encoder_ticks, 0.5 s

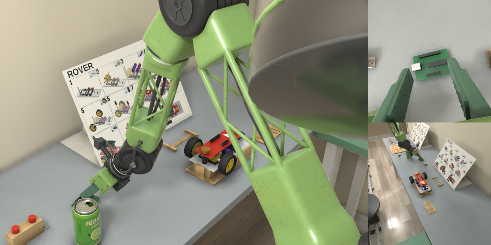R joints -16 38 125 145 24 15, 796 273 855, 50 39 -77, 61 -79 0, 51. Torso joints 570. Base. Camera -337 565 1794, 76 -37 -53, -42 -91 4
1864,2478,3471,3703,2325,2223,51,570,0,0,2048

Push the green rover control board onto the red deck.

1858,2503,3461,3737,2341,2190,80,570,0,0,2048
